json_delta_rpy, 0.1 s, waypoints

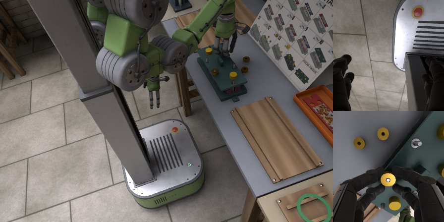R 396 -16 891, 0 0 -100, -78 -63 0, 13, tips 18 -14 147, 18 15 147, -18 15 147, -18 -15 146. L 66 215 525, -24 12 -96, -2 -99 -12, 126, tips 18 74 147, 18 -74 147, -18 -74 147, -18 74 147. Base. Camera 21 -769 1601, 7 62 -78, 94 -30 -15

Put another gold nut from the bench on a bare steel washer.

{"right": {"position": {"x": 0.8, "y": 0.1, "z": -0.2}, "rotation": {"roll": 0.0, "pitch": 0.1, "yaw": 41.9}, "thumb": {"thumb_x": -0.5, "thumb_y": -0.9, "thumb_z": -0.4}, "index": {"index_x": 0.0, "index_y": 0.5, "index_z": -0.1}, "middle": {"middle_x": 0.0, "middle_y": 0.7, "middle_z": -0.1}, "ring": {"ring_x": 0.0, "ring_y": -1.8, "ring_z": 0.4}}, "left": {"position": {"x": -0.2, "y": 0.0, "z": 0.0}}, "base": {"forward": -0.5, "left": -0.1, "turn_left": 0.0}}
